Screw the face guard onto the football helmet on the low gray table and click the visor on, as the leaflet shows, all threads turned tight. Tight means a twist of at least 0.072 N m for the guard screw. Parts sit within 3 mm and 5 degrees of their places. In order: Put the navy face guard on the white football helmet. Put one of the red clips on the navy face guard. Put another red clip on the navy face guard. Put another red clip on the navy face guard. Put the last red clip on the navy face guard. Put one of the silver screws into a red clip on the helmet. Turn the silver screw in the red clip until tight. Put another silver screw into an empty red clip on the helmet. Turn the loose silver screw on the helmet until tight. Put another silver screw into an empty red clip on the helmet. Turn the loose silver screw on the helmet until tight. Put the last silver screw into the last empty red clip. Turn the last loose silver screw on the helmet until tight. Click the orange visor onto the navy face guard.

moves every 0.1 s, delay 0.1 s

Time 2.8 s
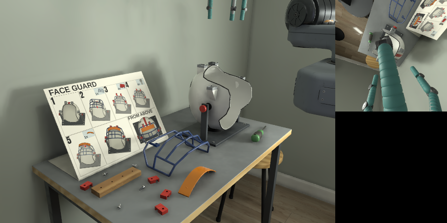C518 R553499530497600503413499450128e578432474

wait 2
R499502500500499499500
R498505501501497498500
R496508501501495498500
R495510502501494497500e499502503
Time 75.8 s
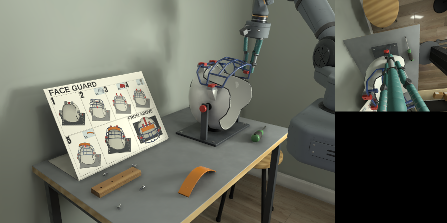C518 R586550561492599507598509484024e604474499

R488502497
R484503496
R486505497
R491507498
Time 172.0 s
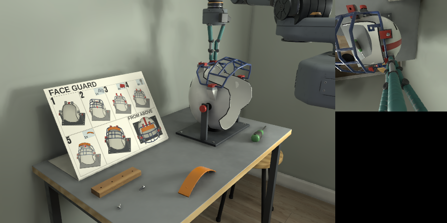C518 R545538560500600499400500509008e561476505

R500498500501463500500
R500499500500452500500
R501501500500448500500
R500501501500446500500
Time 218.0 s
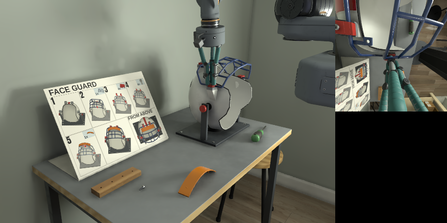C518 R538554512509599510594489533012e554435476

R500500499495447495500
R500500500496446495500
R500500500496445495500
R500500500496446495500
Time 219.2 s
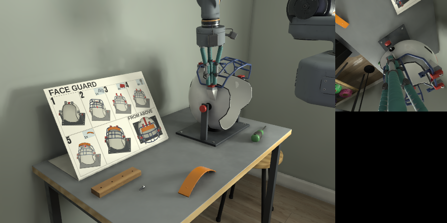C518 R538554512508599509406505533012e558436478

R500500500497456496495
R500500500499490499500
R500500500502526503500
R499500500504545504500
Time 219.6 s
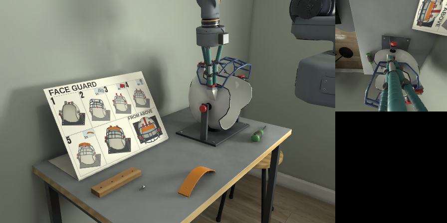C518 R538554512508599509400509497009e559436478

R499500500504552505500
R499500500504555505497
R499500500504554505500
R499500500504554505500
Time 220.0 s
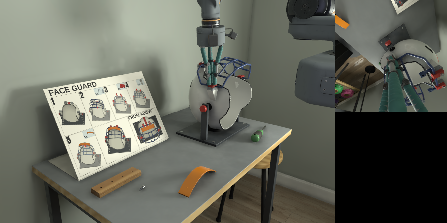C518 R538554512508599509427500568008e557436478

R499500500505555505500
R499500500505555505500
R499500500505555506500
R499500501504554506500
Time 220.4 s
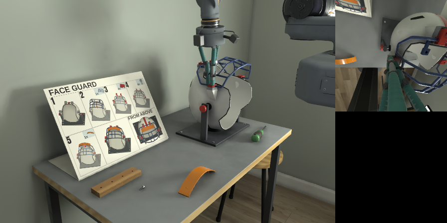C518 R538554512509599510502490600008e556436477

R499500501504554506500
R499500501504555505500
R499500501505554505500
R500500501505554505500
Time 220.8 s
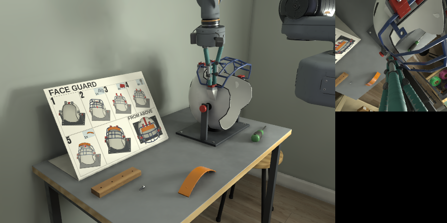C518 R538554512509599509575488565008e554436476

R500500501505554506500
R499500501505555506500
R499500501505555505500
R499500501504554505500
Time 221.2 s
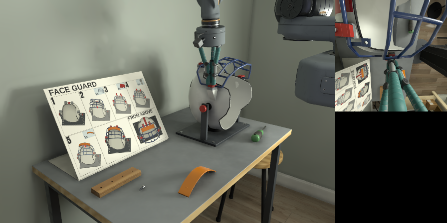C518 R538554512508599509599493489008e553436475

R500500501505554505500
R500500501505554505500
R500500501505554506500e500500498
R500500501505555506500
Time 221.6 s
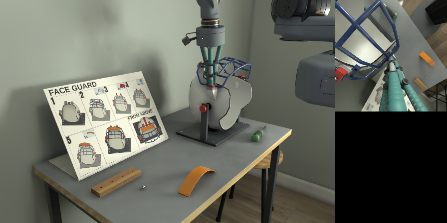C518 R538554512508599509551504414008e552436474

R500500501505555505500
R500500501504555505500
R500500501504554505500
R500499501505552505500
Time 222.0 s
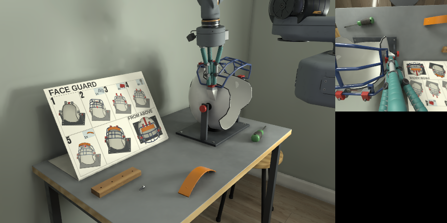C518 R538554512508599509481510402008e551437472

R500499501504546504500
R500499501503528502500
R500499501501510501500
hold
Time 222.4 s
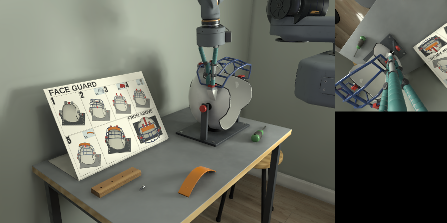C518 R538554512508599509433512427008e550437471

hold
R500499501499481498504
R500499501498462496500
R500500501497451495500
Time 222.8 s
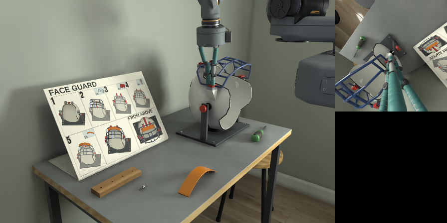C518 R538554512508599509454512412012e550437471

R500501500496447495500
R500500499495446495500
R500500499495447495500
R500500500496447495500
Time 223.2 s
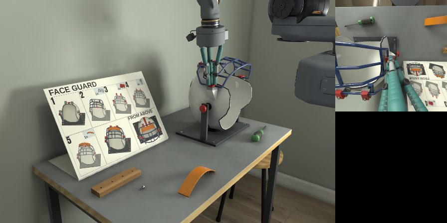C518 R537554512509599509533506406012e551436473

R500500500496446495500
R500500500495446495500
R500500500495446495500
R500500500495446495500
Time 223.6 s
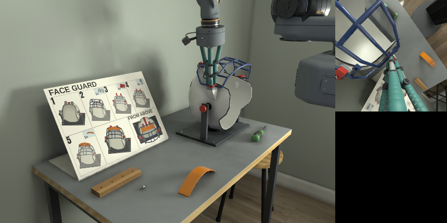C518 R538554512509599510587497450012e552436474

R500500500495446495500
R500500500496446496500
R500500500496446496500
R500500500495446495500
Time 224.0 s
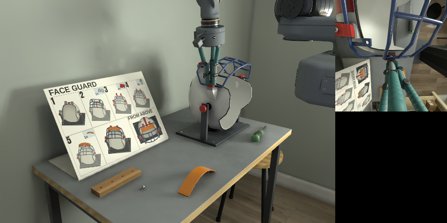C518 R538554512508599510595489530012e554435476

R500500500495446494500
R500501500496446495500
R500500500496446495500
R500500500495446495500
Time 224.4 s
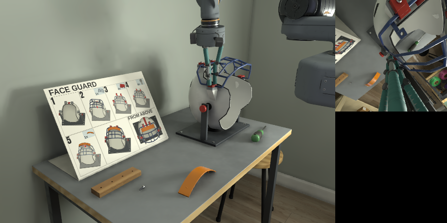C518 R538554512508599510542488590012e556435477

R500500500495446495500
R500500500496447495500
R500500500496446495500
R500500500496446495500
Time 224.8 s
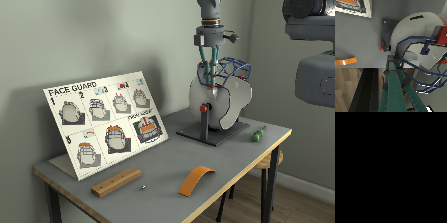C518 R538554512508599510453495588012e557436477

R500500500495446495500
R500500500495445495500
R500500500496446495500
R500500500496449495500
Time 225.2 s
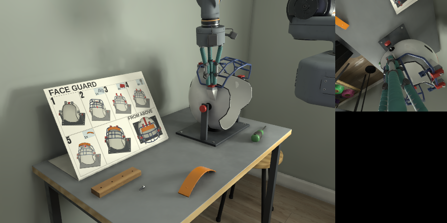C518 R538554512508599509407504535012e558436478

R500500500497456496495
R500500500499489499500
R500500500502525502500
R499500501504546504500
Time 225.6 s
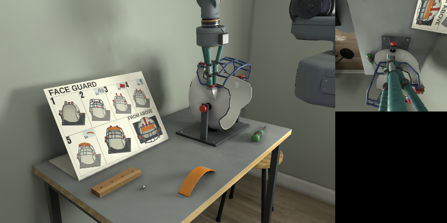C518 R538554512508599509400508500009e558436478

R499500501504553505500
R499500501504554506497
R499500501505555506500
R499500501505555505500
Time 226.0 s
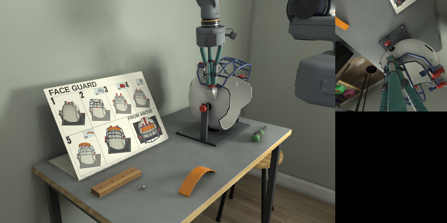C518 R538554512508599509429499571008e557436478

R499500501504554505500
R499500500504554505500
R499500501505554505500
R499500501505554505500
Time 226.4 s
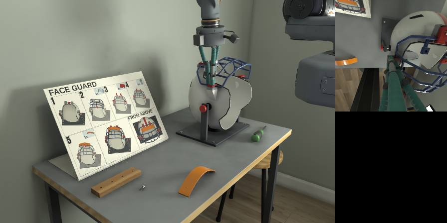C518 R538554512508599509504491599008e556436477

R499500501505555506500
R499500501505554506500
R499500501505555505500
R499500501504555505500
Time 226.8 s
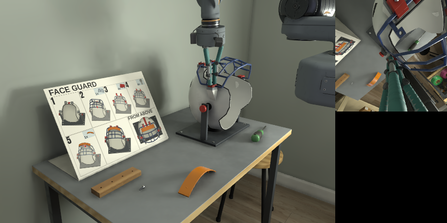C518 R538554512508599509576488563008e554436476

R499500501504554506500
R500500501505554506500
R499500501505554505500
R499500501505554505500e499500498
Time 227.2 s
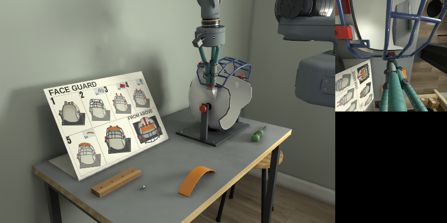C518 R538554512508599509597494476008e553436475

R499500501505555505500
R500500501505554505500
R499500501505554505500
R500500501505554505500
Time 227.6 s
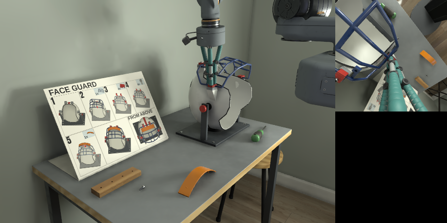C518 R538554512508599509548504412008e552436474

R500500501505554505500
R500500501505555505500
R500500501504554505500
R500500501504551505500
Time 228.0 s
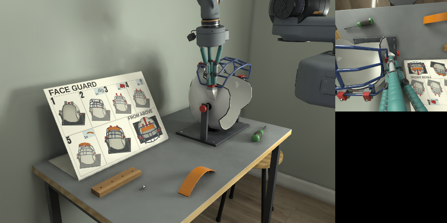C518 R538554512508599509478511403008e551437472

R500500501504546504500
R500500501503529503500
hold
hold
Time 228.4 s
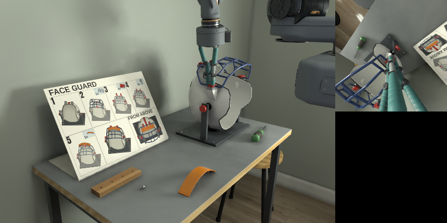C518 R538554512508599509430512429008e550437471

hold
R500500501499481498505
R500500501498463496500
R500500501497452495500
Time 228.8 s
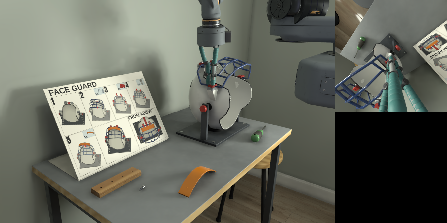C518 R538554512508599510444512418011e550437471

R500500500496447495500
R500500500495445495500
R500500500495445495500
R500500499496445495500
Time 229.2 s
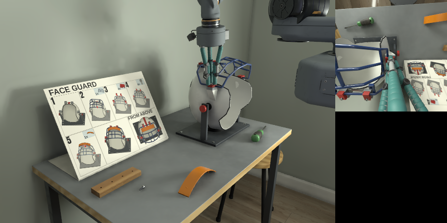C518 R538554512508599509530507405013e552436473

R500500499496445495500
R500500500496446495500
R500500500495446495500
R500500500495445495500
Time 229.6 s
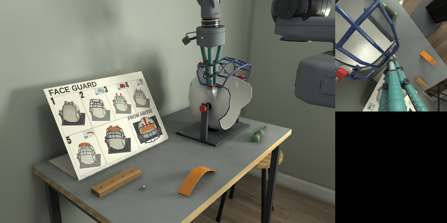C518 R538554512508599510586498449013e553436474

R500500500496446495500
R500500501496446495500
R500501500495445495500
R500501500495445495500
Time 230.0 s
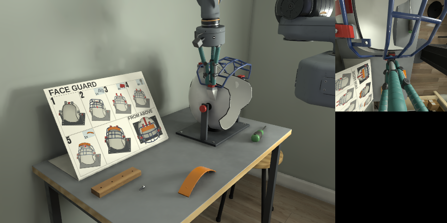C518 R538554512508599510595489528013e554435476

R500500500496446495500
R500500500496446495500
R500500500495445495500
R500500500495446495500
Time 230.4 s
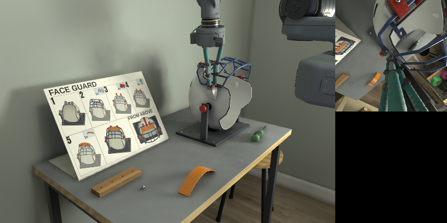C518 R538554512508599510543488590013e556436477

R500500500496446495500
R500500500496445495500
R500500500496445495500
R500500500496446495500
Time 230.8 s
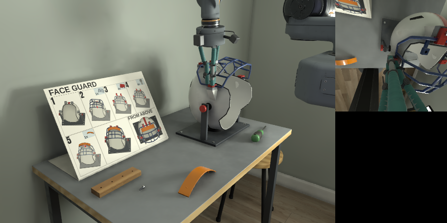C518 R538554512508599510462494592013e557436478

R500500500495446495500
R500500500495446495500
R500500500496446495500
R500500500496447495500
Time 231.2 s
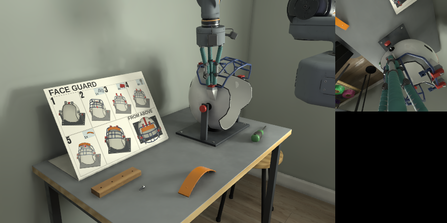C518 R538554512508599509407504536013e559436478

R500500500497456496494
R500500500499490499500
R500500500502525502500
R500500500504546504500
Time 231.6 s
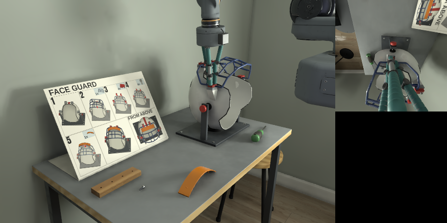C518 R538554512508599509400508500009e559437478

R499500501505553505500
R499500501504554505497
R499500501504554505500
R499500501505554506500
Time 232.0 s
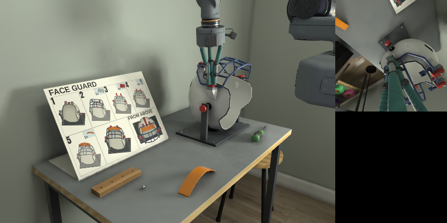C518 R538554512509599509429500571008e557436478

R499500501505555506500
R499500501504555505500
R499500501504554505500
R499500501505554505500
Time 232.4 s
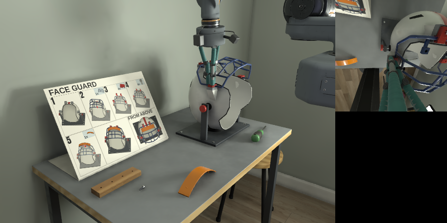C518 R538554512509599509504491600008e556436477

R499500501505555506500
R499500501505554506500
R499500501505554505500
R499500501505555505500
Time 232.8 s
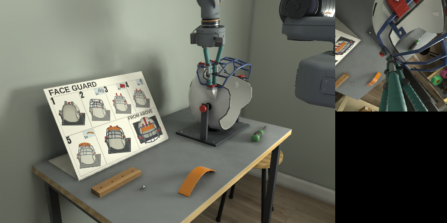C518 R538554512508599509576488564008e555436476

R499500501505555506500
R500500501505554506500
R500500501504554505500
R500500501504555505500
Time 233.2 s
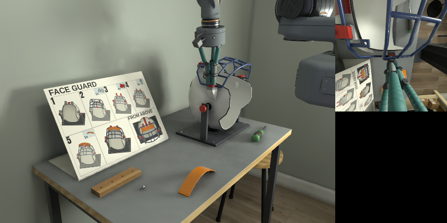C518 R538554512508599509599493486008e553436475

R500500501505554505500
R500500501505554505500e498499498
R500500501505554505500
R500499501505555505500
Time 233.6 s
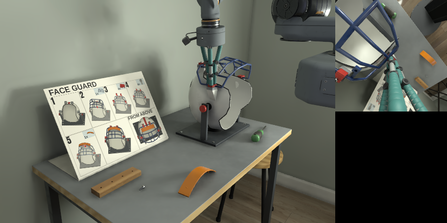C518 R538554512508599509557503418008e552436474

R500499501505555505500
R500499501505555505500
R500499501505554505500
R500499501504552505500
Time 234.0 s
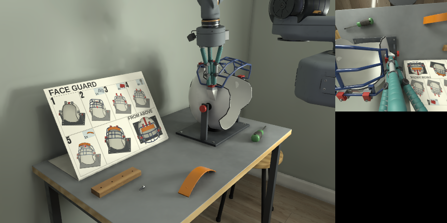C518 R538554512508599509478511403008e550437472

R500499501504546504500
R500499501503528502500
hold
hold
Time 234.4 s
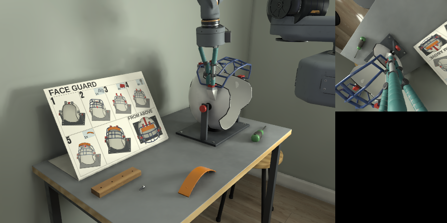C518 R538554512509599509430513429008e550437471

hold
R500499501499481499505
R500499501497462497500
R500499501496450495500
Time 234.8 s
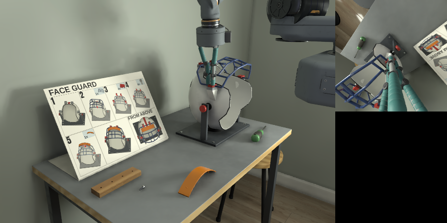C518 R538554512508599509445512418011e550437471

R500500500496444495500
R500500499495442495500
R500500499495442495500
R500501500495441494500
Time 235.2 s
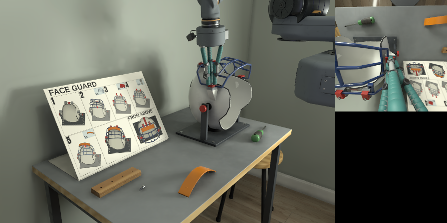C518 R538554512508599509525507403013e551436473

R500501500496441494500
R500500499495442495500
R500499499495442495500
R500500500495442495500
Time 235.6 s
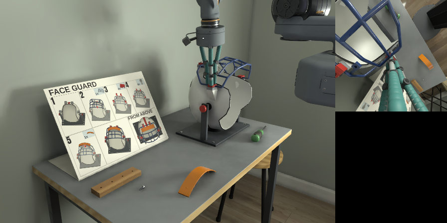C518 R538554512508599510595495469013e553435475

R500500500495442495500
R500500500495442495500
R500500500495441494500
R500500500495441494500
